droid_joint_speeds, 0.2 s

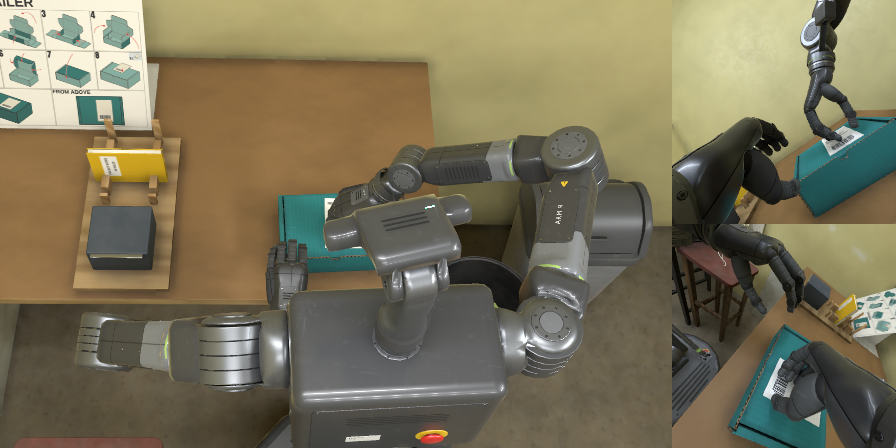R joints 89 24 -119 96 108 -31 -29, 385 -2 893, -8 -7 -99, 4 100 -7, 26, tips 15 27 124, 21 68 125, 4 68 125, -12 68 122, -27 70 109. L joints 28 45 -103 129 -68 -90 100, 309 114 924, 76 -7 -65, -64 6 -76, 52, tips 15 -14 124, 21 -80 125, 4 -81 125, -13 -80 121, -28 -82 110. Torso joints 376. Base. Camera -437 169 2420, 48 -8 -87, -7 -100 5

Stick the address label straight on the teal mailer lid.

[-0.11, -0.02, 0.01, -0.09, 0.03, -0.01, -0.11, 0.73, 0.000, 0.000, 0.000, 0.000, 0.000, 0.000, 0.000, 0.000, 0.000, 0.000, 0.000, 0.000, 0.000, 0.000, 0.000, 0.52, 1.05, 0.01, 0.37, 0.59, 1.04, 0.42, 0.46, 0.000, 0.000, 0.000, 0.000, 0.000, 0.000, 0.000, 0.000, 0.000, 0.000, 0.000, 0.000, 0.000, 0.000, 0.000, -0.002, 0.000, 0.000, 0.00]
